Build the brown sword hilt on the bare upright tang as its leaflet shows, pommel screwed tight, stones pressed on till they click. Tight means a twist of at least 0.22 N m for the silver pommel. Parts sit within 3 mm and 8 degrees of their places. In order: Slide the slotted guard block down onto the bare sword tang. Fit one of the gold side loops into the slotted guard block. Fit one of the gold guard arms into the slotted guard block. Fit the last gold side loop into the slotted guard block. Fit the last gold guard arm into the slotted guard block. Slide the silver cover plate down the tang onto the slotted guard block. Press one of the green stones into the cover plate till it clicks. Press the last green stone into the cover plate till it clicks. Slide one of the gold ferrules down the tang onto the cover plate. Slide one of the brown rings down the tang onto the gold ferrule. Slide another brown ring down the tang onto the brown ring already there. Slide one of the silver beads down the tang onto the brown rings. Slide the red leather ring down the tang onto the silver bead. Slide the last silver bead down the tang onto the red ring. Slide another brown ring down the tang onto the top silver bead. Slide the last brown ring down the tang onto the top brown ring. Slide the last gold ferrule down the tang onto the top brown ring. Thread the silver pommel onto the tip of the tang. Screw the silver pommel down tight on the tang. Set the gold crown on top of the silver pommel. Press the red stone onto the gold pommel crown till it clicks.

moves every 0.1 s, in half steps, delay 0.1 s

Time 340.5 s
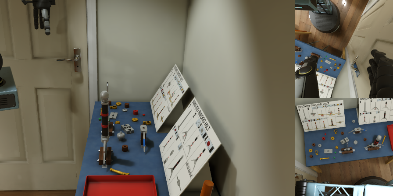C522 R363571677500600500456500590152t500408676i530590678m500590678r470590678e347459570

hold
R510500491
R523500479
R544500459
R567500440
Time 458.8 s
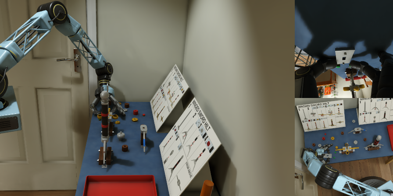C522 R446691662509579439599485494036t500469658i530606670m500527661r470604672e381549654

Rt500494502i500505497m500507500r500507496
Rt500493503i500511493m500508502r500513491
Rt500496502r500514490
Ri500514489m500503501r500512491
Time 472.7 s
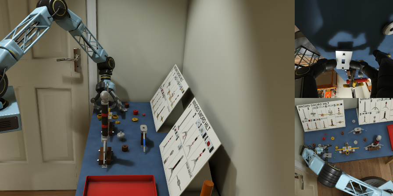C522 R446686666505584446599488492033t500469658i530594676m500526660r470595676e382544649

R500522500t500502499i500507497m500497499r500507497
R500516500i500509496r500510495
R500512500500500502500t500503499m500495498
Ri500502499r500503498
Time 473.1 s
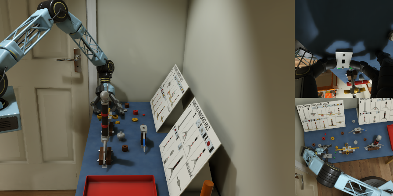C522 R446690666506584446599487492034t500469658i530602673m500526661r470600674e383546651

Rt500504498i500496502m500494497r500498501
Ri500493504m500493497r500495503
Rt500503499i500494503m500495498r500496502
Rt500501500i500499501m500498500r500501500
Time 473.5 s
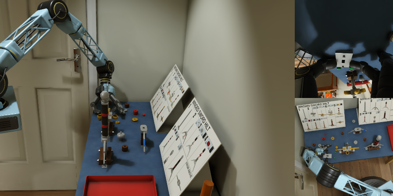C522 R446691666507584446599487491033t500469658i530605671m500526661r470602673e382547651

Rt500499500i500501500m500501500r500503498
hold
Rt500498500m500502500
R502502498t500498500i500499500m500502500
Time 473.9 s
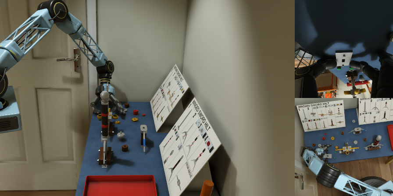C522 R445691666506584446599487492035t500468658i530607670m500527661r470603672e382547651

Rt500496500i500500499m500504500
Rt500494502i500503497m500508500r500507496
Ri500510493m500508502r500513492
Ri500513491r500514491
Ri500513491r500513491
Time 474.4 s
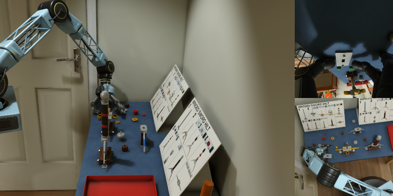C522 R446691666506584446599487492046t500463659i530610667m500533661r470609669e383547651

Ri500509493r500510492
Ri500505496r500507494
hold
hold
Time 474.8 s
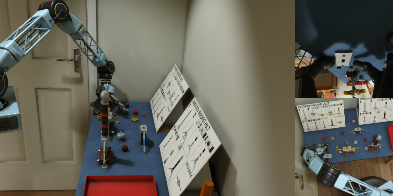C522 R446691666505584446599488492050t500462660i530623658m500536663r470622659e383547651

R500498498500502502500r500501499
hold
R502504498500502502500
R500512498500502502500
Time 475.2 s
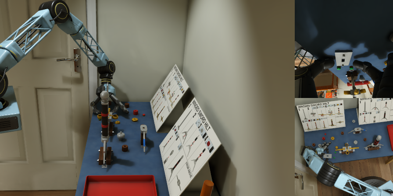C522 R446691666504584446599489491051t500462660i530624657m500536663r470624657e384547651

hold
Rt500500501
hold
Rt500499502
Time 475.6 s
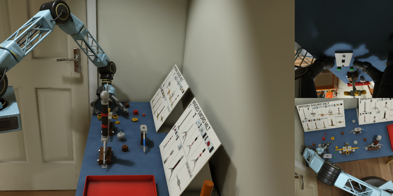C522 R446692665502584446599491490050t500462659i530624657m500536663r470624657e385548651

Rt500502500m500499498
Rt500505499m500496497
hold
Rm500496499
Rm500495500
Rt500503500m500495500
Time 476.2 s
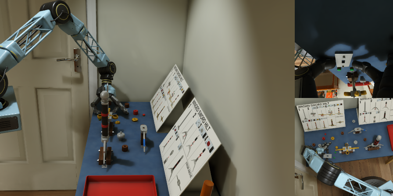C522 R446692666502584446599491490043t500466657i530624657m500532660r470624657e385548651

Rt500506501m500495500
Rm500495500
Rm500495500
Rt500499500m500498499
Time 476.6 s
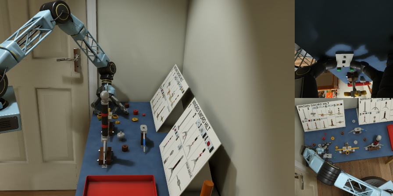C522 R446692666503584446599490490034t500470658i530624657m500528660r470624657e385548651

Rt500501499i500496503m500495497r500496503
Rt500502498i500493506m500492496r500493506
Ri500493506m500493497r500492506
Rt500504499i500492506m500492497r500492506
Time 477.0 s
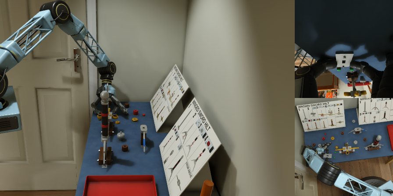C522 R446692665503584446599490490034t500469657i530621660m500527660r470620660e385548651

Ri500492506r500492506
R500498500i500492506r500492505
R500490500i500492506r500492505
R498478498i500492506r500492505
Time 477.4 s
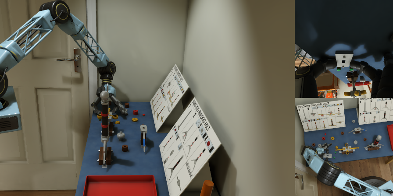C522 R446692666503584446599489490034t500469658i530616664m500526660r470610667e385548651

R498462498i500492505r500493504
R502438494t500503499i500492505m500495498r500493504
R505412486500498500500t500502499m500497499r500495503
R507386476500494502500r500501500
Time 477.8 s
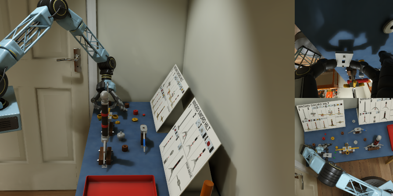C522 R446682665503584446599490490034t500469658i530607670m500526660r470602672e383542648

R506370470500494502500i500500499r500505498
R506362464500494500500t500503499i500501499m500496499r500504498
R505362458498494500500i500499500m500495498r500501500
R507364451498494502500t500504499i500497502m500494498r500497502
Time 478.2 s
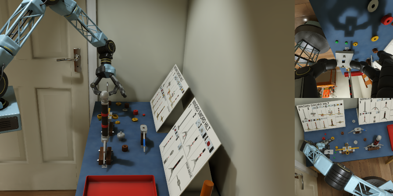C522 R447659659505585447599490494034t500469658i530605671m500526660r470605671e378524636

R509368445498494502500t500504498i500494503r500494503
R512376431498492500500t500505498i500493504m500493497
R513388419498492500500i500494503r500495502
R520412405496492502500i500495502m500492497r500495502
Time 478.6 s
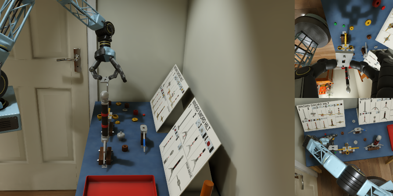C522 R449628646508585448600490500033t500469658i530599674m500526660r470600674e371508620

R524438394496492502500
R524470398498492500500
R521492411498494500500
R518506437498496500500
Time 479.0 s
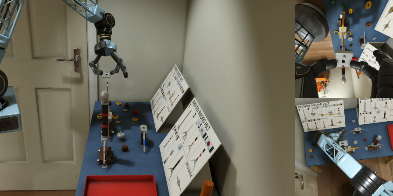C522 R453617625511585448599491506033t500469658i530595676m500526660r470596675e367497603

R514510463
R505506484i500499501m500493497r500499501
Rt500503498i500502500m500495498r500501500
Rt500503499i500507497m500496499r500506497
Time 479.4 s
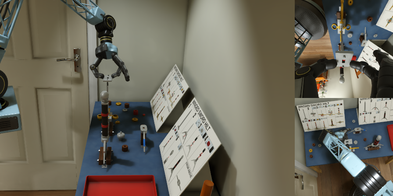C522 R456619617511584448599491507033t500469658i530595676m500526660r470595676e368496600

Ri500510495r500509495
R500502500i500510495r500510495
R500506500500498504500i500508496r500508496
R498512500500494508500
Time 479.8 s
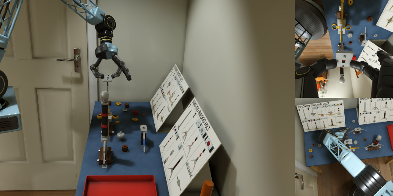C522 R456619618511584447599491507033t500470658i530604672m500526661r470603672e368496600

R498514500i500502498r500503498
R498514500m500495498
R500510500m500496498r500501499
R500510500
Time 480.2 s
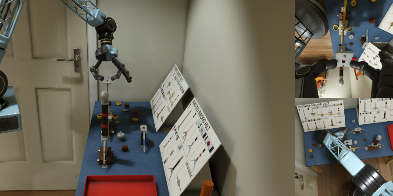C522 R455622618510585448599495510033t500470658i530608669m500527661r470608669e369497601

R500510500i500501500r500501500
R500512500i500501500
R500518500
R500524500
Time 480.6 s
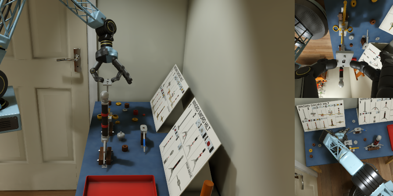C522 R455624618510585448599495510033t500470658i530610668m500527661r470610669e370497602

R500534500r500501499
R500542500
R500548498
R500548500r500499500
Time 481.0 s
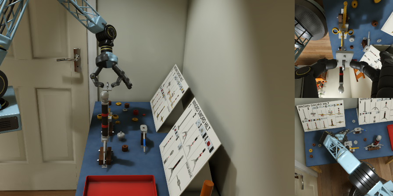C522 R455632618510585448599495510033t500470658i530609669m500526661r470610668e372500605

R500548500502500500500
R500548500i500499500m500495498r500498501
R500548500
R500546500i500498501r500498501
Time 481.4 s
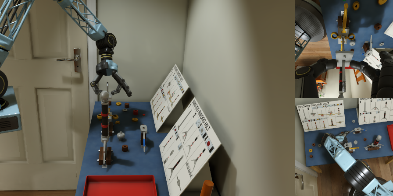C522 R455642618509585448599495510033t500470658i530609669m500526661r470609669e375503610

R500546500m500496498r500499501
R500548498i500501500
R500548498r500501499
R500548500r500501499
